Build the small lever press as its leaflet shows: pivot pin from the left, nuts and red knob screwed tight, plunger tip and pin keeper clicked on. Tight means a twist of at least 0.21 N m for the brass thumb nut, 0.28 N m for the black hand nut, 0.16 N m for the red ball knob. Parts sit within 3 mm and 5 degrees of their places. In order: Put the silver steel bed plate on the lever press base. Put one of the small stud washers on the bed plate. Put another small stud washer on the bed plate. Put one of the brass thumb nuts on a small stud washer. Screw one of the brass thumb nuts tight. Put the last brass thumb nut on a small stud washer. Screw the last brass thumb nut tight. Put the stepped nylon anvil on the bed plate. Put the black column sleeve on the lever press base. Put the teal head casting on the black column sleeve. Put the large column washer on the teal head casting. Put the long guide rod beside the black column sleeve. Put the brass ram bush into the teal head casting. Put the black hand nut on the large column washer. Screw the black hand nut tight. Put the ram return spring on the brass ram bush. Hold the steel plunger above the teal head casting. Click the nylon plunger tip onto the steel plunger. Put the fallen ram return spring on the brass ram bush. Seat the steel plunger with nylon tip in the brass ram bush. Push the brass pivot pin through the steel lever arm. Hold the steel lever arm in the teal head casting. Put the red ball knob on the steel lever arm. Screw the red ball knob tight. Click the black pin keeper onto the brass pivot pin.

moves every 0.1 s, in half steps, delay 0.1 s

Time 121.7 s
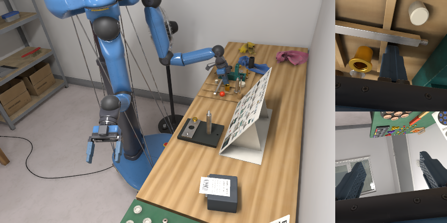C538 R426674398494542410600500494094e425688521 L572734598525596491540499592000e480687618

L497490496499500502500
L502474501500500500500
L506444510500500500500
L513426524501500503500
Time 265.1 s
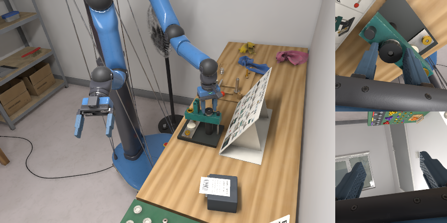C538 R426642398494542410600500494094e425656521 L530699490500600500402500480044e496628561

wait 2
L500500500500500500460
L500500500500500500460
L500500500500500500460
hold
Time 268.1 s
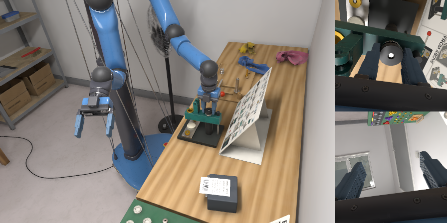C538 R426642398494542410600500494094e425656521 L531699490500600500587500450038e496628561

L500498500500608500500
L500498500500608500500
L500498500500608500500
L500498500500608500500
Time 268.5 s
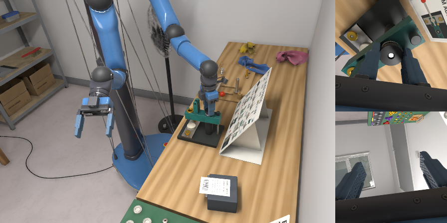C538 R426642398494542410600500494094e425656521 L531700490500600500522500402038e496628561

L500498500500608500500
L498498499500608500500
L498498499500600500500
L498498499500562500500
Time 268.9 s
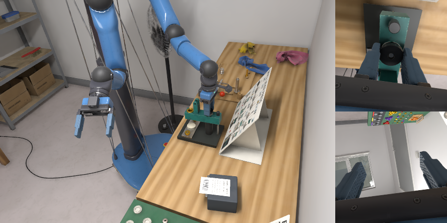C538 R426642398494542410600500494094e425656521 L531700490500600499443499418038e496628561

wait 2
L500498500500500500500
hold
L498498499500500500510
L498498499500500500506
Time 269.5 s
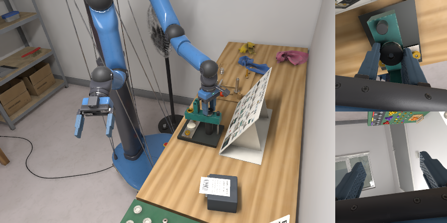C538 R426642398494542410600500494094e425656521 L531700490500600499423499436038e496628561

hold
hold
L499498502
L499486502
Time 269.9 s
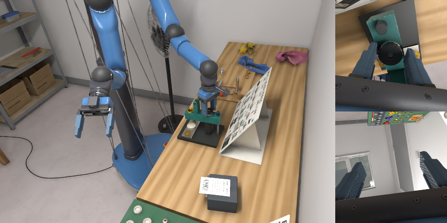C538 R426642398494542410600500494094e425656521 L530699489500600499423499436047e496628561

L501476503500492500500
L502484501500454500500
L500496500500414500500
L500498500500396500500
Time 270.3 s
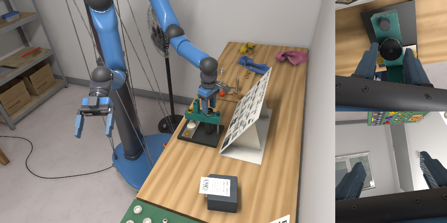C538 R426642398494542410600500494094e425656521 L530696490500600499434499425044e496629562

L500498500501394498500
L500500500501392498500
L498500499500392500500
L499500502500392500500
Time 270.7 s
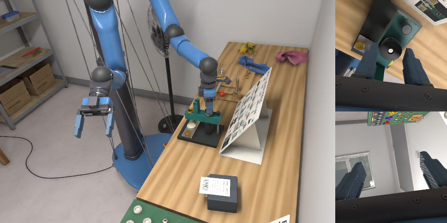C538 R426642398494542410600500494094e425656521 L531696489501600500508500400044e496628561

L499498502500392500500
L500498500498392499500
L500500500498392499500
L500500500500394500500
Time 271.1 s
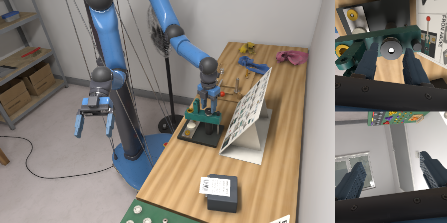C538 R426642398494542410600500494094e425656521 L530696489500600500579500439044e496628561

L500500500500394500500
L500500500500392500500
L499500502500392500500
L500498500500392500500
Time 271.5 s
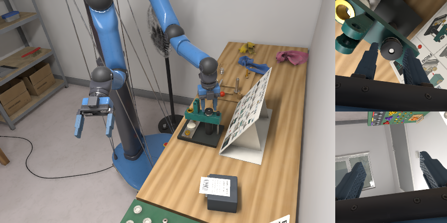C538 R426642398494542410600500494094e425656521 L530696490500600500599500517044e496628561

L500498500500392500500
L500498500500392500500
L500500500499392497500
L500500500499394497500
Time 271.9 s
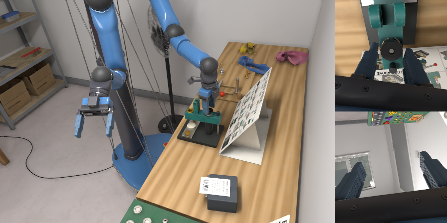C538 R426642398494542410600500494094e425656521 L530696490500600501554500584044e496628561

L499500502500394500500
L501498503500392500500
L500498500498392499500
L500500500498392499500
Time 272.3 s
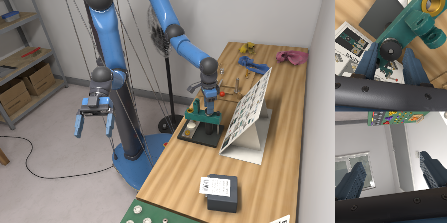C538 R426642398494542410600500494094e425656521 L530696490500600501475499597044e496628561

L500500500500392500500
L500500500500392500500
L500500500498392499500
L499500502498392499500
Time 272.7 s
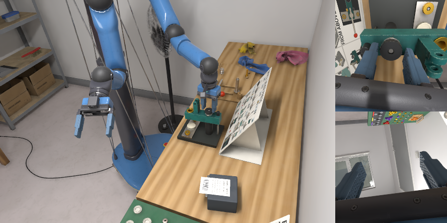C538 R426642398494542410600500494094e425656521 L531696490499600500412499547044e496628561

L499502502500400500500
L500514500500438500500
L500522500
L500516500
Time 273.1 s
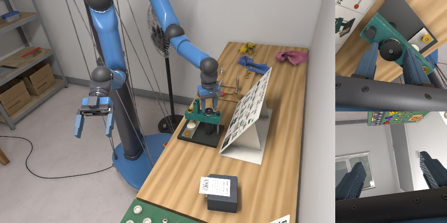C538 R426642398494542410600500494094e425656521 L531697490500600500402499481044e496628561

hold
hold
hold
L499500502500500500460
L499500502500500500460
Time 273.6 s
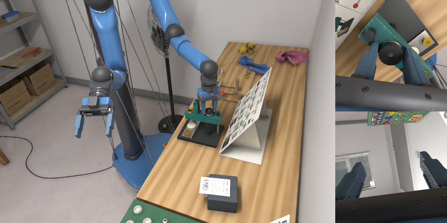C538 R426642398494542410600500494094e425656521 L531699490500600500402500480044e496628561

L500500500500500500460
hold
L498500499500500500461
hold
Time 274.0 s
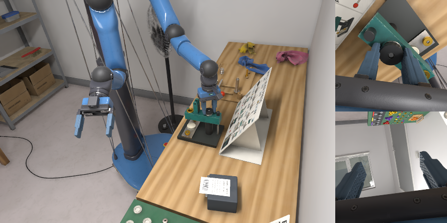C538 R426642398494542410600500494094e425656521 L531699490500600500402500480039e496628561

L498500499500524500500
L498500499500568500500
L498500499500598500500
L498500499500608500500
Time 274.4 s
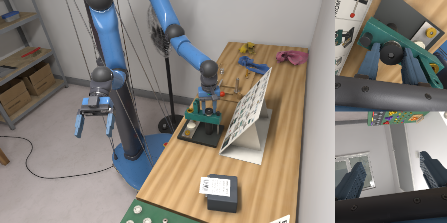C538 R426642398494542410600500494094e425656521 L531699490500600500401500514039e496628561

L498500499502610501500
L497500501502608501500
L497500501500608500500
L497500501502608501500
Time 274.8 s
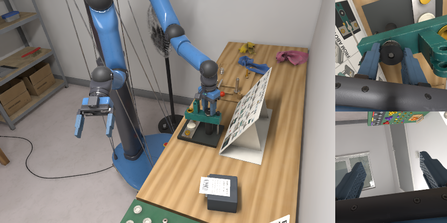C538 R426642398494542410600500494094e425656521 L531700490500600500443500582039e496628561

L497500501502610501500
L497500501502610501500
L497500501502608501500
L497500501502608501500
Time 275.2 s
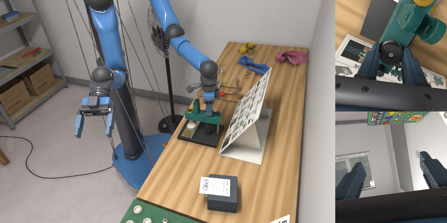C538 R426642398494542410600500494094e425656521 L531700490500600500522500597039e496628561

L497500501502608501500
L499500502503608499500
L499500502503610499500
L499500502503608499500
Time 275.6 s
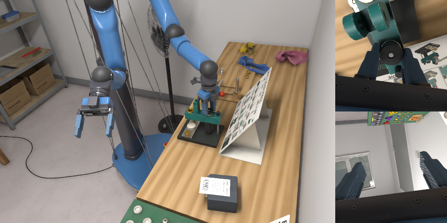C538 R426642398494542410600500494094e425656521 L531700490500600499587500549039e496628561

L499500502503608499500
L499500502503608499500
L499500502501608498500
L499500502500608500500
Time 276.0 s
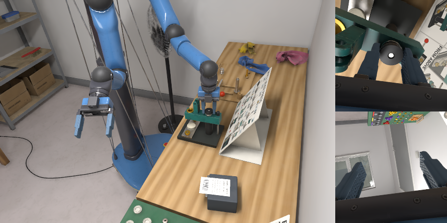C538 R426642398494542410600500494094e425656521 L531700490500600500595500469039e496628561

L499500502500608500500
L499500502500608500500
L500500500500608500500
L500500500500608500500
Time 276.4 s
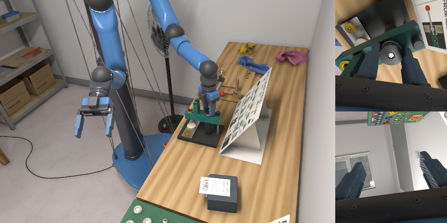C538 R426642398494542410600500494094e425656521 L530700490500600500541500409039e496628561

L500500500500608500500
L500500500500606500500
L500500500500606500500
L500500500500608500500
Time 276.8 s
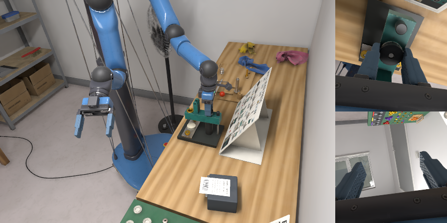C538 R426642398494542410600500494094e425656521 L530700490500600499462499408039e496628561

L500500500500584500500
L500500500500540500500
hold
hold
